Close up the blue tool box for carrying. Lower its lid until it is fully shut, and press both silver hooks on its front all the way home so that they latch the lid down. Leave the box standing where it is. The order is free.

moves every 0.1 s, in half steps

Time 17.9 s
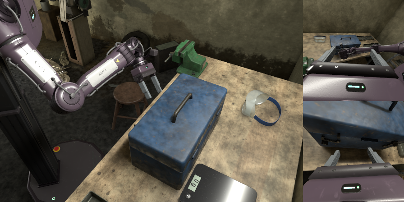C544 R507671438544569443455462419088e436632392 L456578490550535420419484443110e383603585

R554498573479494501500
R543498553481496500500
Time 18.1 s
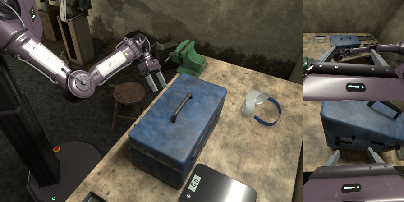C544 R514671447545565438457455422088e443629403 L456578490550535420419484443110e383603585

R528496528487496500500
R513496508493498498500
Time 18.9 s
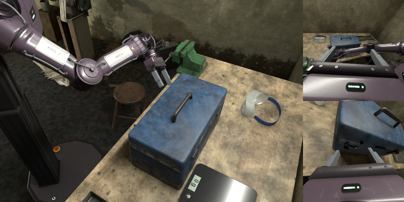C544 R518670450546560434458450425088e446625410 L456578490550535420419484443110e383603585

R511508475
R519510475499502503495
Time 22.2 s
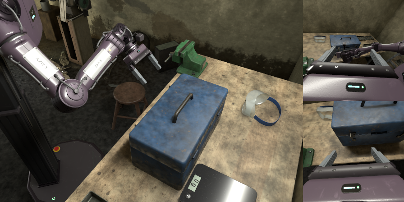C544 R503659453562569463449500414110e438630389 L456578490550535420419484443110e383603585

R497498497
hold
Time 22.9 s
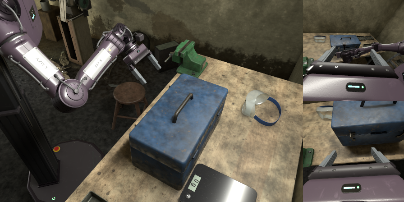C544 R503659453562569463449500414110e438630389 L456578490550535420419484443110e383603585

done
